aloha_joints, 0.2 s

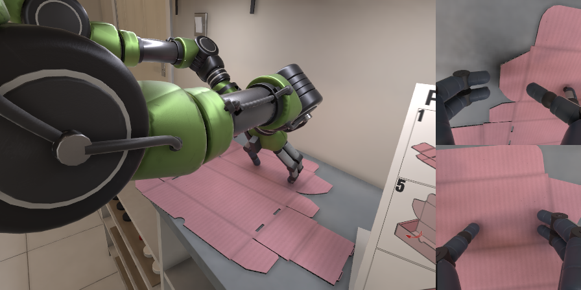R joints -12 25 65 40 -68 71, 698 -35 22, 48 4 -88, 19 -98 6, 80, tips 0 -50 146, 12 47 147, -12 48 147. L joints 3 37 49 49 -80 93, 697 147 36, 3 -16 -99, 21 -96 16, 44, tips 0 31 130, 12 -30 131, -12 -30 131. Torso joints 712. Base. Camera 269 -358 313, 56 71 -42, 80 -60 5
[0.049, 0.647, 0.851, 0.859, -1.399, 1.627, 0.35, 0.000, 0.031, 0.130, 0.012, -0.030, 0.131, -0.012, -0.030, 0.131, -0.201, 0.432, 1.140, 0.704, -1.187, 1.242, 0.64, 0.000, -0.050, 0.146, 0.012, 0.047, 0.147, -0.012, 0.048, 0.147, 0.712, 0.000, 0.000, 0.000]

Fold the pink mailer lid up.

[0.059, 0.674, 0.753, 0.906, -1.367, 1.551, 0.35, 0.000, 0.032, 0.129, 0.012, -0.031, 0.131, -0.012, -0.031, 0.131, -0.208, 0.437, 1.111, 0.692, -1.175, 1.237, 0.65, 0.000, -0.053, 0.146, 0.012, 0.048, 0.147, -0.012, 0.045, 0.147, 0.712, 0.000, 0.000, 0.000]
